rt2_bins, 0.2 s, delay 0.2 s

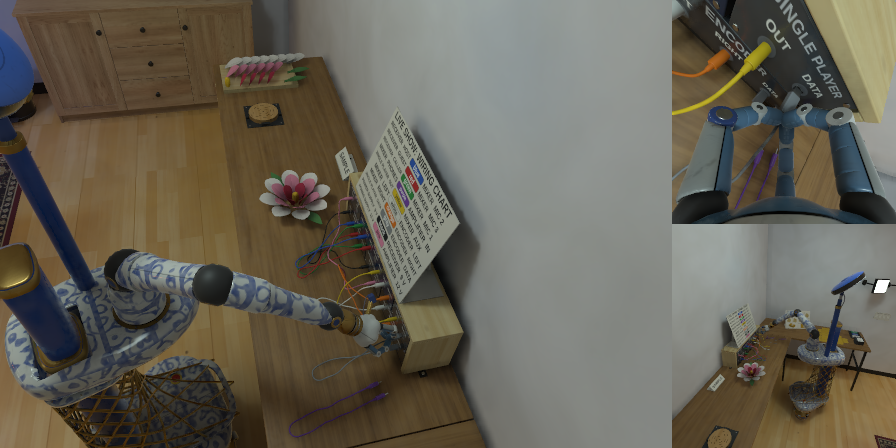R 643 -431 126, 69 -26 -67, -7 -95 29, 0, tips 0 -10 133, 4 2 131, -7 7 133. Base. Camera 66 -951 1430, 38 56 -74, 86 -51 5

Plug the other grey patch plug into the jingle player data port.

0 128 127 126 128 128 128 255 128 128 128 128 128 128 128 128 128 128 128 128
